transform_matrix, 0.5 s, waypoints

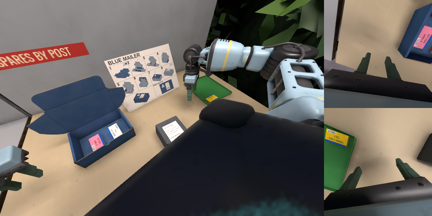R 402 -487 107, -22 -3 -98, -40 91 6, 94. L 449 218 132, -1 1 -100, 0 -100 -1, 40. Base. Head -40 48. Camera 150 -51 510, 51 -43 -74, -64 -77 0
right matrix: -0.888 -0.404 -0.219 0.402 -0.408 0.913 -0.027 -0.487 0.211 0.065 -0.975 0.107; gripper: 0.094
left matrix: 1.000 0.000 -0.014 0.449 0.000 -1.000 0.006 0.218 -0.014 -0.006 -1.000 0.132; gripper: 0.040
base: 0.000 0.000 0.000
head: -0.698 0.838

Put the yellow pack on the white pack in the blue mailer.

right matrix: -0.927 0.093 -0.364 0.353 0.087 0.996 0.034 -0.649 0.365 0.000 -0.931 0.083
left matrix: 1.000 0.000 -0.014 0.450 0.000 -1.000 0.006 0.218 -0.014 -0.006 -1.000 0.132
head: -0.697 0.838
